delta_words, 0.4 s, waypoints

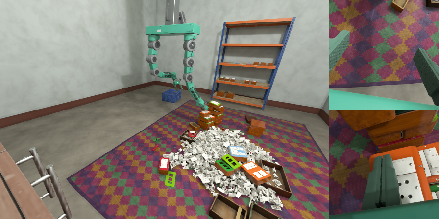R 620 742 1757, 62 63 46, 60 -1 -80, 0. L 243 529 2011, 41 80 -43, -73 1 -69, 104. Base. Camera 975, 1 39 92, 100 -3 0

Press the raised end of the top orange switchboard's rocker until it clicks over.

R left 3 down 4 near 1 tipaway 0 open 1 L left 1 B500500500
